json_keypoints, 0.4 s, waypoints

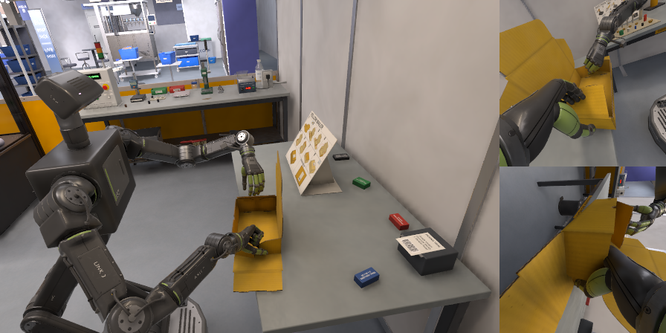R 544 -115 808, 77 -4 -64, 5 100 0, 0, tips 15 35 124, 17 46 124, 7 45 62, -10 43 56, -22 42 51. L 526 139 895, -17 -24 -96, -29 94 -18, 58, tips 15 -10 125, 21 -82 125, 4 -84 125, -13 -85 122, -28 -87 109. Base. Camera 453 -844 1530, 8 88 -47, 99 -13 -8
{"right": {"points": [451.6, -110.0, 884.8, 543.2, -125.3, 808.2, 544.3, -105.3, 808.1], "thumb": [15.4, 34.9, 123.7], "index": [17.5, 46.1, 123.9], "middle": [6.5, 45.2, 62.4], "ring": [-10.2, 43.2, 56.0], "little": [-22.0, 42.0, 50.6]}, "left": {"points": [547.2, 168.0, 1009.3, 515.1, 176.3, 887.5, 537.7, 102.6, 901.8], "thumb": [15.0, -9.6, 124.7], "index": [20.9, -81.7, 125.2], "middle": [3.9, -84.5, 125.3], "ring": [-12.7, -84.7, 121.8], "little": [-27.6, -87.3, 109.0]}, "base": [0.0, 0.0, 0.000]}

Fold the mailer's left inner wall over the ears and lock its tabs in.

{"right": {"points": [451.6, -111.6, 878.6, 542.5, -126.6, 801.1, 543.5, -106.7, 800.9], "thumb": [27.0, 70.6, 104.8], "index": [23.6, 19.7, 107.8], "middle": [6.5, 44.8, 62.6], "ring": [-10.6, 42.6, 55.8], "little": [-21.6, 42.1, 50.5]}, "left": {"points": [539.1, 159.2, 994.9, 533.3, 165.8, 868.4, 541.0, 87.0, 890.6], "thumb": [15.0, -9.4, 124.7], "index": [20.9, -88.8, 125.2], "ring": [-12.7, -84.9, 121.8], "little": [-27.4, -86.4, 108.9]}, "base": [0.1, 0.0, 0.000]}
